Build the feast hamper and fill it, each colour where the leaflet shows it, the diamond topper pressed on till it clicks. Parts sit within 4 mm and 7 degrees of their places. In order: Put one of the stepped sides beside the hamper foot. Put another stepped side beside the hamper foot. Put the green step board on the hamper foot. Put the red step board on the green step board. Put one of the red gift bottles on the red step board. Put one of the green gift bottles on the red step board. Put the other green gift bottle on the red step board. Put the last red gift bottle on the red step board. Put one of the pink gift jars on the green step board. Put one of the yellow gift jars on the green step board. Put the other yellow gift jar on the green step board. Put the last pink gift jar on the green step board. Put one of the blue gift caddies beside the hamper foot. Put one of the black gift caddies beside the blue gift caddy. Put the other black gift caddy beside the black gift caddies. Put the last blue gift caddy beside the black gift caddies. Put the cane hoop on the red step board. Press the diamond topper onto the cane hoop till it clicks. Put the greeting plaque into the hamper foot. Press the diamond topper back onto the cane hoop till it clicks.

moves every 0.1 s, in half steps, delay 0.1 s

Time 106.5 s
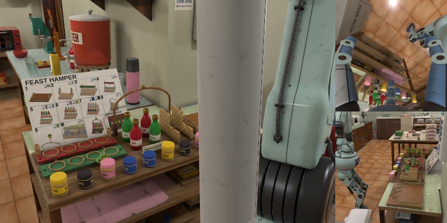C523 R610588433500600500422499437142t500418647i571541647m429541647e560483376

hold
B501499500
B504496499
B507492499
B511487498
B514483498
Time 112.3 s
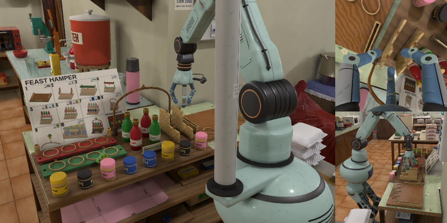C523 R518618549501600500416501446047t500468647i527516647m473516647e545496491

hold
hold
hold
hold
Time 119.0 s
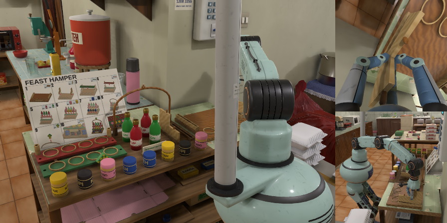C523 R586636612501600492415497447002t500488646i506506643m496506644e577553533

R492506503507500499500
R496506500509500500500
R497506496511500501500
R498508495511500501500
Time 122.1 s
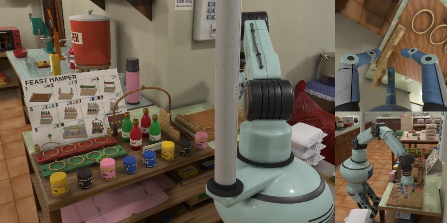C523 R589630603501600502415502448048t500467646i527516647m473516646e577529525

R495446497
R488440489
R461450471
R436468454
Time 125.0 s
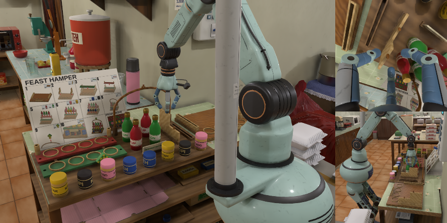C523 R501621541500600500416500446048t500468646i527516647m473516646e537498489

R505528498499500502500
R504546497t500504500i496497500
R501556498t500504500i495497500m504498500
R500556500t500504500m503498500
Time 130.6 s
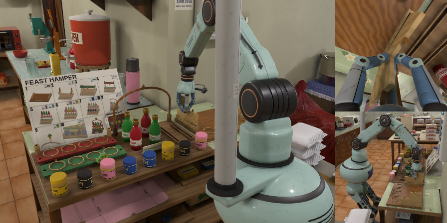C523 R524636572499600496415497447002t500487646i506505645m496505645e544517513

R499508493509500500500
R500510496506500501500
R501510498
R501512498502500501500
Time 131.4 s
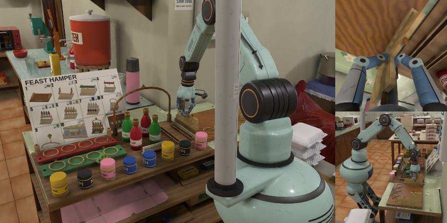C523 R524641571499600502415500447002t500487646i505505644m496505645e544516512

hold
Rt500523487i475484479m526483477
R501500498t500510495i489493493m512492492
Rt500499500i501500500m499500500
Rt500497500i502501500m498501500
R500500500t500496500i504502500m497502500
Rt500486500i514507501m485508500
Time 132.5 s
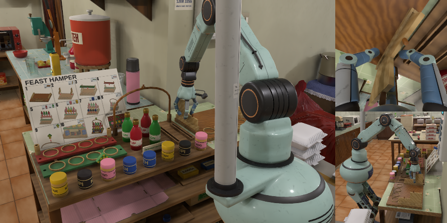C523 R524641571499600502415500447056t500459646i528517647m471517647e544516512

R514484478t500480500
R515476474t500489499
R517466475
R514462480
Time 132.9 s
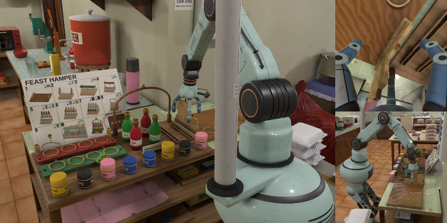C523 R526637566498600503415500447128t500428647i562536647m438536647e545511508

R508462488t500499500m499500500
R503466495
R501462498
R500456500
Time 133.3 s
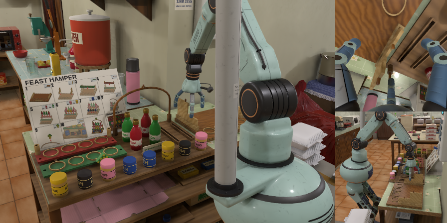C523 R528629564498600503415500447132t500426646i564537647m436537647e547505503

R496444498
R487440491500502500500
R461450471500506500500
R437468452498512499500
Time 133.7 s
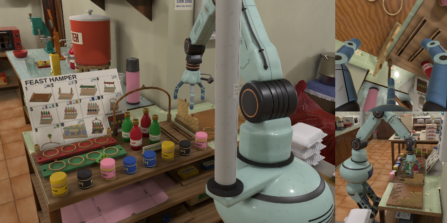C523 R527618563498600503415500447132t500426646i564537647m436537647e549499497

R421484439498518499500
R414496436499524502500
R412500435499532502500
R415500434497538501500
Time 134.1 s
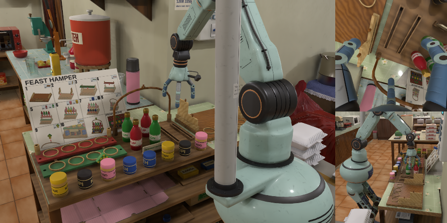C523 R511614551499600503409500459132t500426646i564537647m436537647e543496490

R413500433497542501500
R412500435499542502500
R413500433499542502500
R413500433497542501500
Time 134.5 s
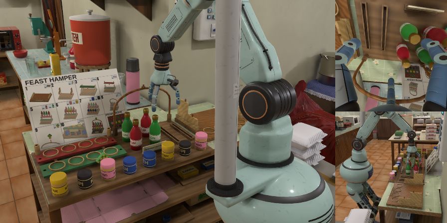C523 R492614537500600503401500488132t500426646i564537647m436537647e536495484

R413500433496540503500
R412502435498540504500
R415502434499542502500
R414500436499542502500
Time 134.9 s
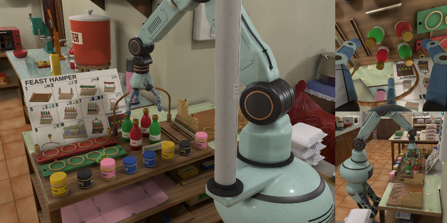C523 R473614522500600502402500519132t500426646i564537647m436537647e527497479

R413500433499542502500
R415502434496540503500
R414506436496540503500
R414512436499542502500
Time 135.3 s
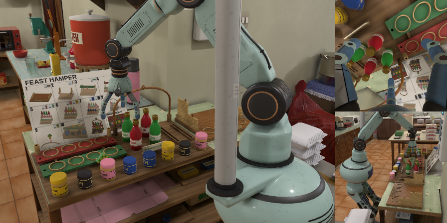C523 R454614508500600501412500548132t500426646i564537647m436537647e518501475

R415520434499542502500
R418532436499540502500
R424548443499536502500
R433562450499530502500
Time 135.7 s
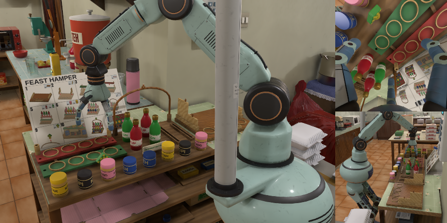C523 R436618494501600501432500573132t500426646i564537647m436537647e506510470

R449576463499520502500
R464584473499514502500
R481570488
R495548497501502503500
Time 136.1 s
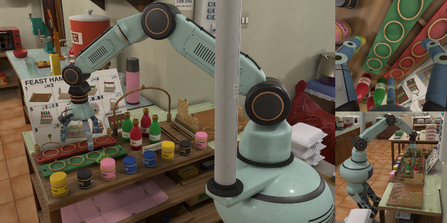C523 R424634485501600500445500584132t500426646i564537647m436537647e494524468

R500522500
R500506500499500502500
hold
hold
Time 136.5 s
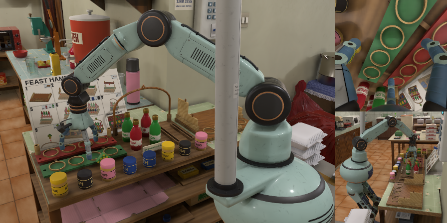C523 R423640485500600500446500584132t500426646i564537647m436537647e492527468

hold
hold
R502514501t500513500i490494500m510494500
R504528500
R504538500t500511500i490494500m510494500
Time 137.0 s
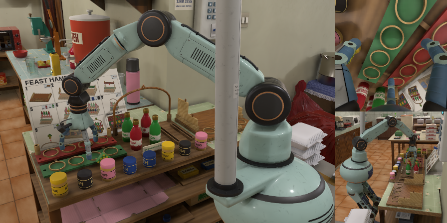C523 R423641485500600500446500584127t500428647i562536647m438536647e492528468

R503540499t500505500i490494500m510494500
R500536500t500503500i490494500m510494500
R500528500t500504500i490494500m510494500
R500516500t500506500i490494500m510494500
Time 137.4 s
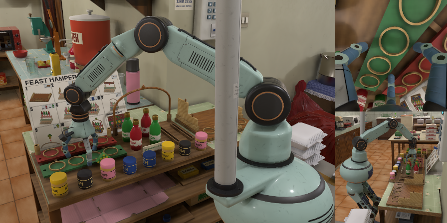C523 R424649485500600500446500584099t500440647i548528647m451528647e490532469

Rt500495500i490493500m499500500
Rt500498500i494495500m500499500
Rt500505501i499497500m503496500
Rt500513500i498497499m510494499
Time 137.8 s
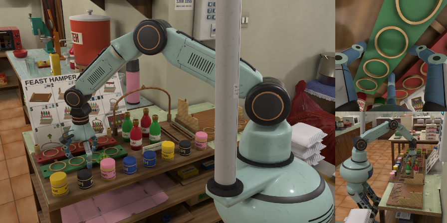C523 R424651485500600500446500584091t500437647i539524647m455526647e490533469

Rt500514500i498496499m510494499
Rt500515500i493493499m510492499
Rt500512500m507490499
Ri493492499m505489499
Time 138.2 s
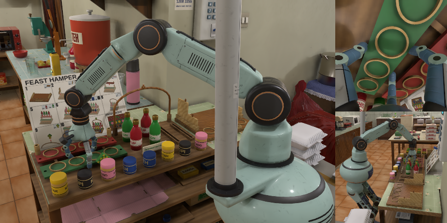C523 R424651485500600500446500584086t500440647i539525646m461526647e490533469

Ri494492499
hold
Ri496492499m504489499
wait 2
R500484500i497492499m504489499
R502464501
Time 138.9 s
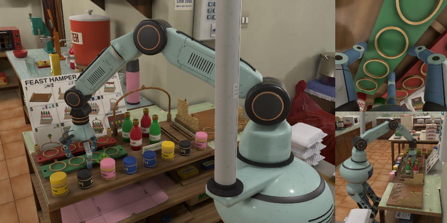C523 R424651485500600500446500584085t500440646i538524646m460525647e490533469

R504436502
R507412504i498491499m504490499
R518402509
R525400517
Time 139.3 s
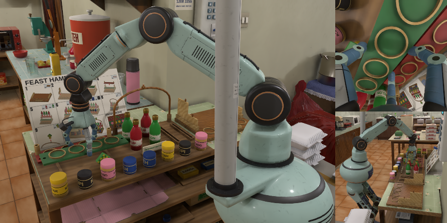C523 R425636485500600500446500584086t500439646i538524646m460524647e494525468

R536402525
R545408530
R556418535
R566428543
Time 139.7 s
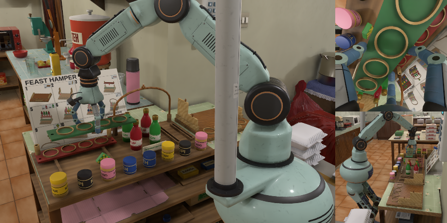C523 R434615491499600500446499584086t500439646i538524646m460524647e505510469

R574440549
R579448552
R583460553
R585470557
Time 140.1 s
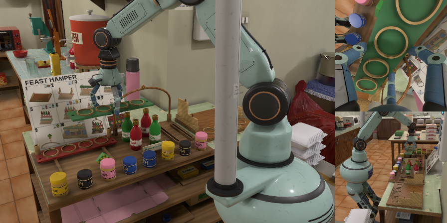C523 R450602501499600500446500584086t500439646i538524646m460524647e519499470

R587476558
R588482556
R590490557
R591494560
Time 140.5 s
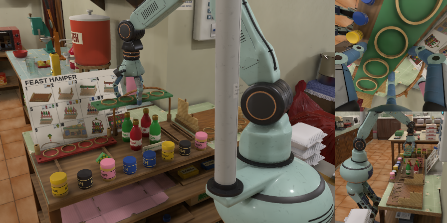C523 R470598513499600500446500584086t500439646i538524646m460524647e531492472

R591498560
R591502560
R589506559
R589508559
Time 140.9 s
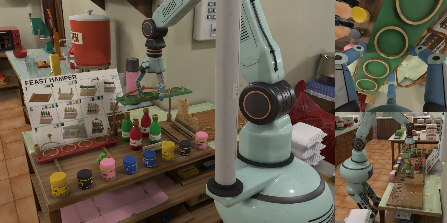C523 R489598526499600499446500584086t500439646i538524646m460524647e540488474

R589508559
R589508559
R589508559
R590508557
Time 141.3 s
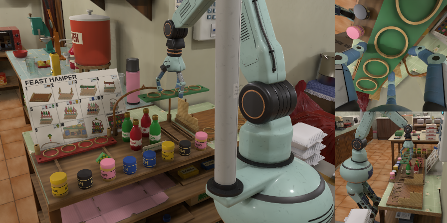C523 R509600539499600499446500584086t500439646i538524646m460524647e547488477

R592508558
R589510559
R589510559
R586512560
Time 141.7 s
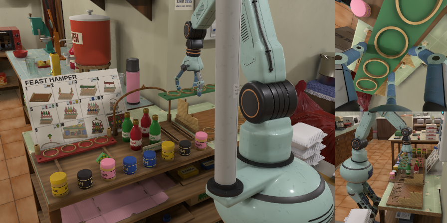C523 R529602551499600499446500584086t500439646i538524646m460524647e552489483

R586518560
R585524562
R582532564
R574540562
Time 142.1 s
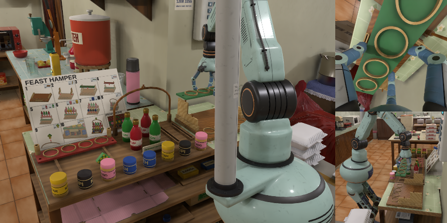C523 R548606564499600499446500584086t500439646i538524646m460524647e557493492

R565556562
R550568559
R532576552
R517580542
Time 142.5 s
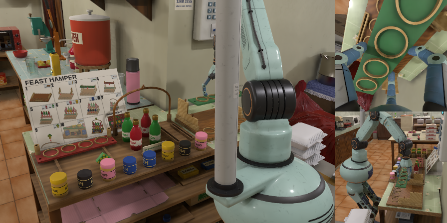C523 R561619577499600499446500584086t500439646i538524646m460524647e562503506

R503564529503500499500
R496544516
R495522506
hold
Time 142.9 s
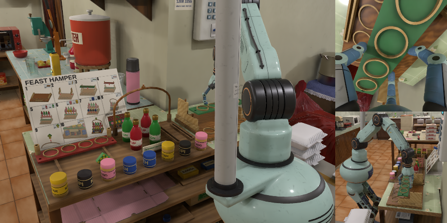C523 R562631583499600500446500584086t500439646i538524646m460524647e563514515

hold
hold
R497500501
R494502504
R491504504500502500500
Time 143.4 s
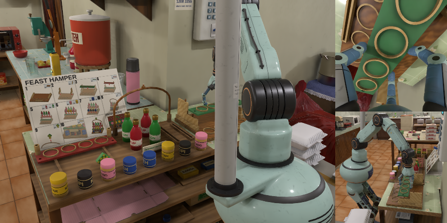C523 R562632583499600500446499584086t500439646i538524646m460524647e563514515

R491504504
R491504504
R496506503
R500506500
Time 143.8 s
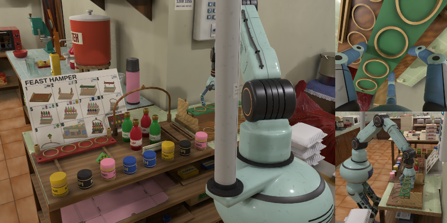C523 R560633584499600500447499585086t500439646i538524646m460524647e562515516

R500508500
R500508500
R500508500
R500508500
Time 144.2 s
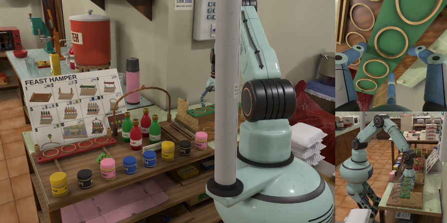C523 R560635584499600500447499585086t500439646i538524646m460524647e562516517

R500510500
R500510500
R500508500
R500506500
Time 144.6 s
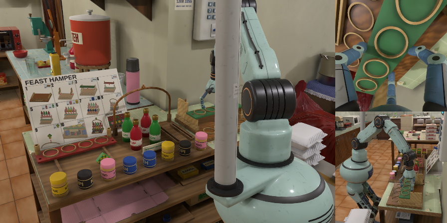C523 R560637584499600500447499585086t500439646i538524646m460524647e562518517

R500506500
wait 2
Rt500511500i498495499m504494499
Rt500504500i500497500m501497500
Rt500499500i501500500m499500500
R500500500t500497500i503501500m497501500
Rt500495500i505502500m495502500
